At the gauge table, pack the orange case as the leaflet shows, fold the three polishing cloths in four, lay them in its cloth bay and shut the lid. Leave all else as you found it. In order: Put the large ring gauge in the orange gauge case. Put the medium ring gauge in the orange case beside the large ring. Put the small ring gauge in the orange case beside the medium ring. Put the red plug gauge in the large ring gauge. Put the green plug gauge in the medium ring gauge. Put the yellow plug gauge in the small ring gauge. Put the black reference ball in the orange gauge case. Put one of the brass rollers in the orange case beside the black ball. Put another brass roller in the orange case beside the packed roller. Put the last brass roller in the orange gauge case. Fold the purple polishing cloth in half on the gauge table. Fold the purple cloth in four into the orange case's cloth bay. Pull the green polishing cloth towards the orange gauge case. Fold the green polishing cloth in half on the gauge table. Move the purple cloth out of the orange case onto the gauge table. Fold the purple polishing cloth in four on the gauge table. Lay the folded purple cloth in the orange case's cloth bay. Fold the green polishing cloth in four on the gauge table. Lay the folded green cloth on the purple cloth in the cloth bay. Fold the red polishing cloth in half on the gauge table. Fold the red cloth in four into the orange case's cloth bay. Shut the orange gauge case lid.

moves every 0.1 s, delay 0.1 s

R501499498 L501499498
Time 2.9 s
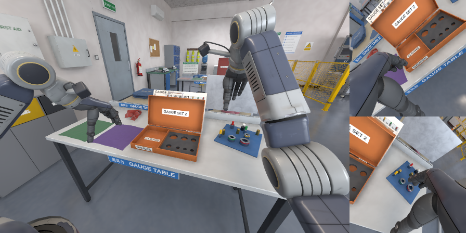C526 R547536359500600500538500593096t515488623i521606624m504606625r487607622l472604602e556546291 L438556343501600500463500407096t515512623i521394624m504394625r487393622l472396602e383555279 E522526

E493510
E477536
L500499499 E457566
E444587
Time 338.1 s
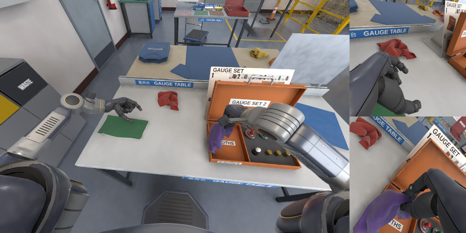C552 R549602323499600509498491600000t514536625i525548625m507550626r490543556l478542551e616588262 L451613343572564473466500406042t515492624i515414625m507456574r490460566l479461559e379588259 E505552

R481478505503493500500
R480479505504493500500
R480480504504493501500i492483491
R480480504503493501500e493485521
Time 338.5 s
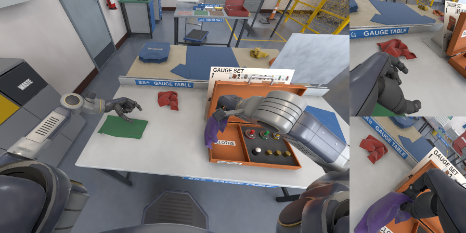C552 R541592326498599514487486598000t514536625i525548625m507550626r490543556l478542551e614582274 L451613343572564473466500406042t515492624i515414625m507456574r490460566l479461559e379588259 E505552

R480482504503493501500e493484519
R480483505503493501500
R480484505502493500500
R479485505502493500500
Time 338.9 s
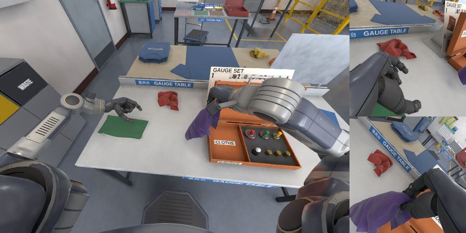C552 R531585328495598518476482595000t514537625i525549625m506550626r490543556l478542551e610576283 L451613343572564473466500406042t515492624i515414625m507456574r490460566l479461559e379588259 E505552

R478485505502493501500i492481491
R477485505502493501500
R477486505502493501500
R476487505503493501500
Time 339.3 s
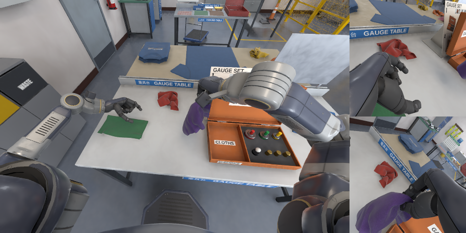C552 R521578331493598520466479592000t514537625i525548625m506550626r490543556l478542551e604571291 L451613343572564473466500406042t515492624i515414625m507456574r490460566l479461559e379588259 E505552

R475488506503493501500e485491515
R476489506502493501500e487491513
R478490505501493501500
R480492504501494501500
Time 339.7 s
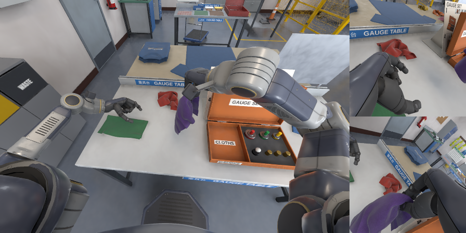C552 R510573334490597522457476587000t514537625i525548625m506550626r490543556l478542551e598566298 L451613343572564473466500406042t515492624i515414625m507456574r490460566l479461559e379588259 E505552

R485494503501496501500
R490496502501497501500
R495498500
hold
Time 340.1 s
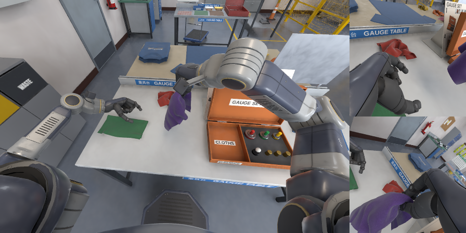C552 R504571336487597522452475584000t514537625i525548625m506550626r490543556l478542551e593565302 L451613343572564473466500406042t515492624i515414625m507456574r490460566l479461559e379588259 E505552

hold
hold
hold
R502499499
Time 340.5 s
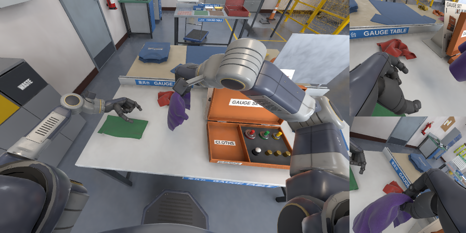C552 R503571336487597522452475584000t514537625i525548625m506550626r490543556l478542551e593565302 L451613343572564473466500406042t515492624i515414625m507456574r490460566l479461559e379588259 E505552

hold
hold
R501500498
hold
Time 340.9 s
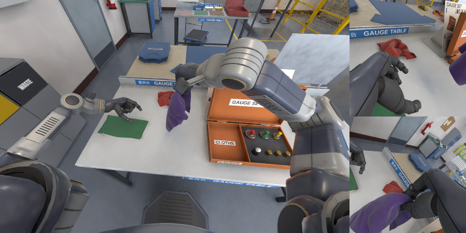C552 R504571336487597522452475584000t514537625i525548625m506550626r490543556l478542551e593565302 L451613343572564473466500406042t515492624i515414625m507456574r490460566l479461559e379588259 E505552

R501500499
hold
hold
hold
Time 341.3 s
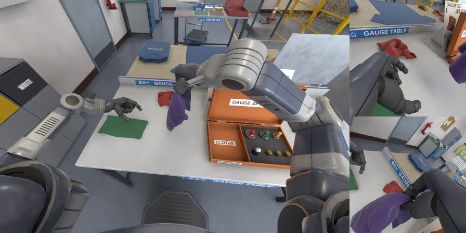C552 R504571336487597522452475584000t514537625i525548625m506550626r490543556l478542551e593565302 L451613343572564473466500406042t515492624i515414625m507456574r490460566l479461559e379588259 E505552

hold
hold
hold
hold
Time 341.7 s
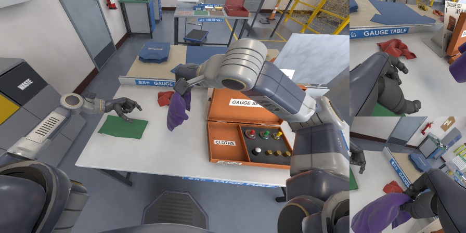C552 R504571336487597522452475584000t514537625i525548625m506550626r490543556l478542551e593565302 L451613343572564473466500406042t515492624i515414625m507456574r490460566l479461559e379588259 E505552

hold
hold
hold
hold
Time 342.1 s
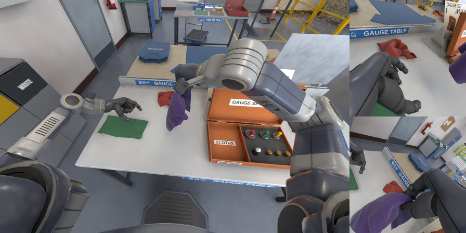C552 R504571336487597522452475584000t514537625i525548625m506550626r490543556l478542551e593565302 L451613343572564473466500406042t515492624i515414625m507456574r490460566l479461559e379588259 E505552

hold
hold
hold
hold
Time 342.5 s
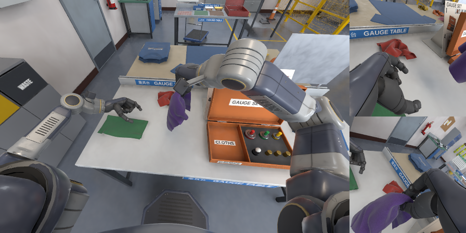C552 R504571336487597522452475584000t514537625i525548625m506550626r490543556l478542551e593565302 L451613343572564473466500406042t515492624i515414625m507456574r490460566l479461559e379588259 E505552

hold
hold
hold
R495501496
R488503492
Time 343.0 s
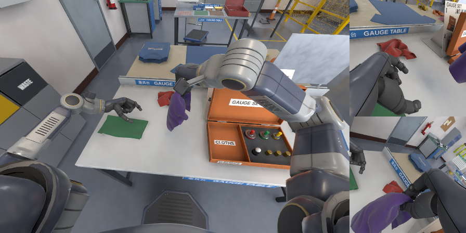C552 R503572335487597522452475584000t514537625i525548625m506550626r490543556l478542551e592565302 L451613343572564473466500406042t515492624i515414625m507456574r490460566l479461559e379588259 E505552

R482506490499500499500
R479508489
R479510490499500499500e483497510
R481511490e484496508
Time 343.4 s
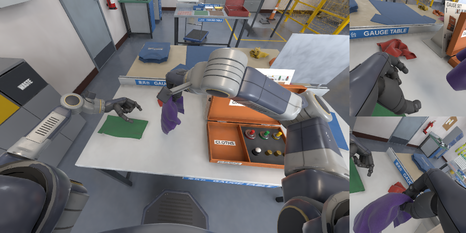C552 R495574332488597521452476584000t514537625i525548625m506550626r490543556l478542551e587564306 L451613343572564473466500406042t515492624i515414625m507456574r490460566l479461559e379588259 E505552

R483511491499500500500
R485511492499500500500
R488512494498500499500
R490512495
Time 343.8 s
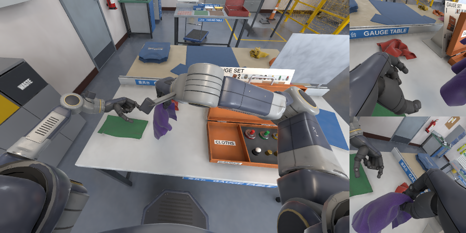C552 R488580329489598519452478585000t514537625i525548625m506550626r490543556l478542551e579563309 L451613343572564473466500406042t515492624i515414625m507456574r490460566l479461559e379587259 E505552

R492513496499500499500
R494513496499500499500
R496514497498500500500
R497514498498500500500
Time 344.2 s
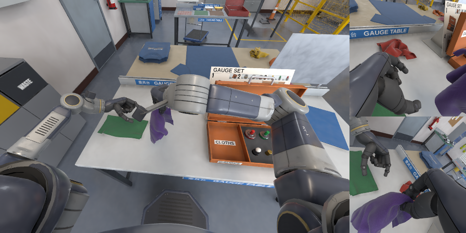C552 R484586327491598517451481585000t514537625i525548625m506550626r490543556l478542551e575565311 L451613343572564473466500406042t515492624i515414625m507456574r490460566l479461559e379588259 E505552

R499515499e502505499
R502515501499500499500
R505517503498500499500
R506518504498500499500
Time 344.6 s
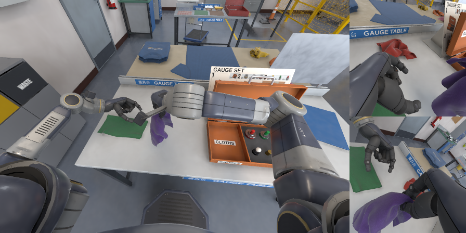C552 R484593328492599514451484586000t514537625i525548625m506550626r490543556l478542551e576568310 L451613343572564473466500406042t515492624i515414625m507456574r490460566l479461559e379587259 E505552

R507517504498500499500
R507516505499500499500
R509515506499500499500
R510514506498500499500
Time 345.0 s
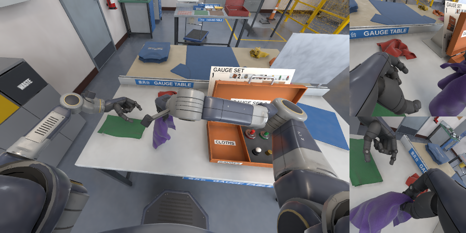C552 R486601330494599512451487586000t514537625i525548625m506550626r490543556l478542551e579573308 L451613343572564473466500406042t515492624i515414625m507456574r490460566l479461559e379587259 E505552

R511513506498500499500
R511513507498500499500e512505493
R512512508498500499500e512503493
R513512507e512505492
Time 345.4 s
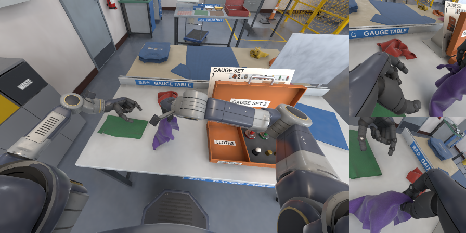C552 R491607334495600508451490587000t514537625i525548625m506550626r490543556l478542551e583577305 L451613343572564473466500406042t515492624i515414625m507456574r490460566l479461559e379588259 E505552

R514513507499500499500
R514512508498500499500
R513512508498500499500
R512512507
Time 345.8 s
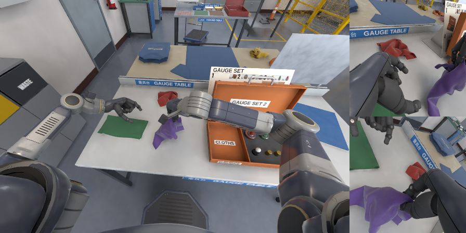C552 R497613337497600506451493587000t514537625i525548625m506550626r490543556l478542551e588579302 L451613343572564473466500406042t515492624i515414625m507456574r490460566l479461559e379588259 E505552

R512512507499500499500
R512513508
R511513507499500500500
R512513507499500499500
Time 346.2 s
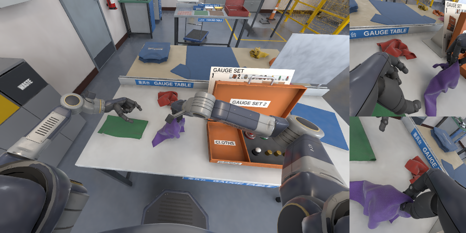C552 R502619341498600504451495587000t514537625i525548625m506550626r490543556l478542551e592582298 L451613343572564473466500406042t515492624i515414625m507456574r490460566l479461559e379588259 E505552

R512512507499500499500e507501495
R512512508499500500500
R512512508499500500500
R512513507499500499500
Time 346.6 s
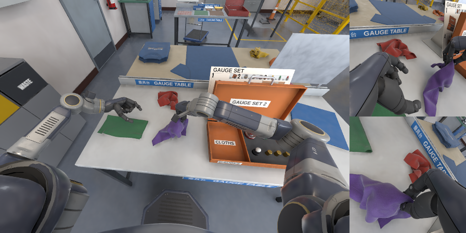C552 R507625345499600502451497587000t514537625i525548625m506550626r490543556l478542551e595583296 L451613343572564473466500406042t515492624i515414625m507456574r490460566l479461559e379588259 E505552

R512513508
R511512508
R511511507499500500500
R509509505
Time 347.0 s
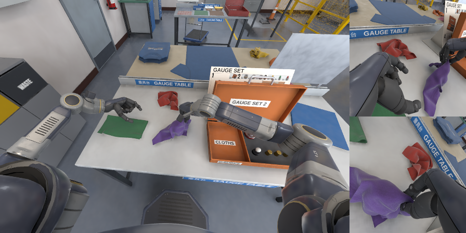C552 R511630349500600501451499587000t514537625i525548625m506550626r490543556l478542551e597585293 L451613343572564473466500406042t515492624i515414625m507456574r490460566l479461559e379587259 E505552

R507506504
R505504503
R503502501
hold
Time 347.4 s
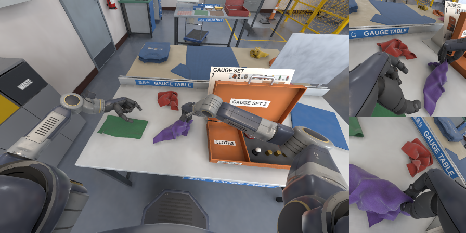C552 R514633351500600500451500587000t514537625i525548625m506550626r490543556l478542551e598587291 L451613343572564473466500406042t515492624i515414625m507456574r490460566l479461559e379587259 E505552

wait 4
R500499499
hold
R500499499
hold
hold
Lt500502500i501497500m499500504
Lt500508501i503490501m499495522
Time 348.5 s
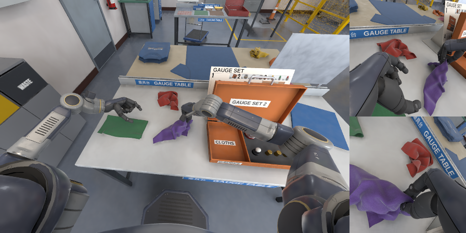C552 R514633351500600500451499587000t514537625i525548625m506550626r490543556l478542551e597587291 L451613343572564473466500406042t515492624i515414625m506456574r490460566l479461559e379587259 E505552

Lt500515500i505487500m498473543
Lt500517498i506484498m499448545
Lt500512498i506489498m500449529
Lm503462510
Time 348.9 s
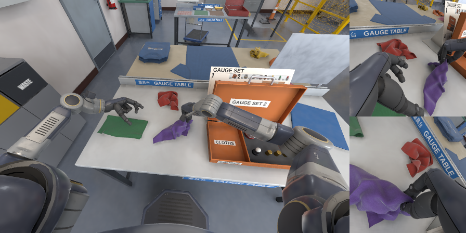C552 R514633351500600500451499587000t514537625i525548625m506550626r490543556l478542551e597587291 L451613343572564473466500406082t515508624i521399625m504422622r490460566l479461559e379587259 E505552

Lm502481500
hold
hold
R499500499 L504501497501503502500t500497501i500507501m500504500
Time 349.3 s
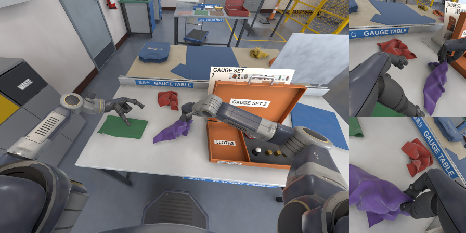C552 R514633351500600500451499587000t514537625i525548625m506550626r490543556l478542551e597587291 L451613343572564473466500406096t515512623i524394624m506394625r490460566l479461559e379587259 E505552

R497500500 L508503495502507505500t500489501i500515501m500512500
R495500502 L512505493503510507500i500514501m500513500
R493499503e493495508 L514506492504512508500t500487500i500512500m500512500
R493499503 L514506491505512508500t500489500i500512500m500512500
